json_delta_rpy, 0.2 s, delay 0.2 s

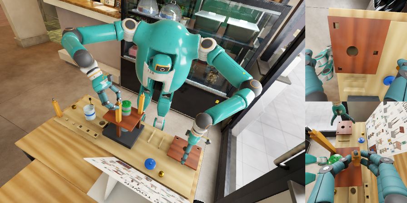R 493 -110 287, 13 68 -72, 98 -18 1, 16, tips 0 -16 145, 12 17 146, -12 16 147. L 455 281 71, 0 0 -100, 98 -19 0, 126, tips 0 100 127, 12 -100 131, -12 -98 131. Base. Camera 923 95 751, -74 -9 -67, -25 96 15

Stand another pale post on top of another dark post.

{"right": {"position": {"x": -1.2, "y": -10.0, "z": 10.6}, "grip": 0.28, "thumb": {"thumb_x": 0.0, "thumb_y": -11.8, "thumb_z": 0.0}, "index": {"index_x": 0.0, "index_y": 10.6, "index_z": -0.1}, "middle": {"middle_x": 0.0, "middle_y": 10.6, "middle_z": 0.0}}}
